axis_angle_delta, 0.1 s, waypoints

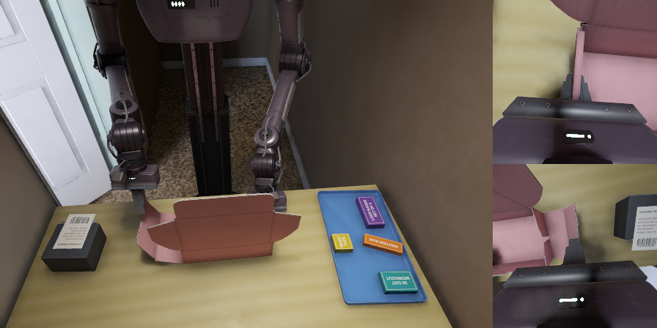R 395 -187 151, 27 -2 -96, -6 -100 1, 0. L 421 156 25, 47 0 -88, 0 -100 0, 9. Base. Camera 954 27 824, -72 9 -69, 11 99 1

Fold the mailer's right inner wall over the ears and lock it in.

right position: -0.1 -3.5 -4.1; rotation: 0.05 0.89 0.46 6.3; gripper: 0.3
left position: -0.2 -0.1 -1.4; rotation: 0.68 -0.60 -0.43 0.6; gripper: 0.9
base: -0.1 0.0 0.0
